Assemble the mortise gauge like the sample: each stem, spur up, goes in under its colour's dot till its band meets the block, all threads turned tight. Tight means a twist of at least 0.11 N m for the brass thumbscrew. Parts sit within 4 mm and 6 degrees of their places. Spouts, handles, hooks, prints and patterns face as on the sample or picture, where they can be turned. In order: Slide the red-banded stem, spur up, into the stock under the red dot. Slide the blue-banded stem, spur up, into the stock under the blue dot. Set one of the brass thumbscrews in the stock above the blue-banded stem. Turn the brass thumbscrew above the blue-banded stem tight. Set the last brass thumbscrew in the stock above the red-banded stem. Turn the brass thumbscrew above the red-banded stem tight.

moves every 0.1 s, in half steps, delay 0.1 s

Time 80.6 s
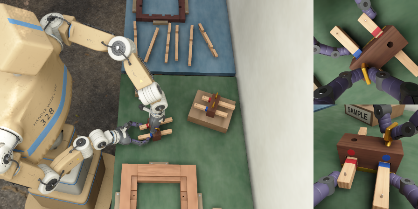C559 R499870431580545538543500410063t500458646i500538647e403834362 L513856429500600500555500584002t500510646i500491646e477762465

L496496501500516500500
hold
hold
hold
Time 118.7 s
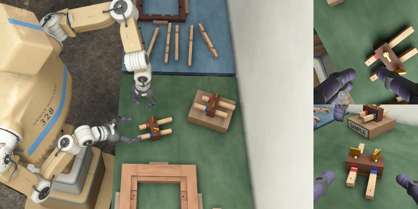C559 R488849424581545538543500410087t500448646i500552646e397837354 L498835447500600500594500465029t500523646i500478647e479742493

done
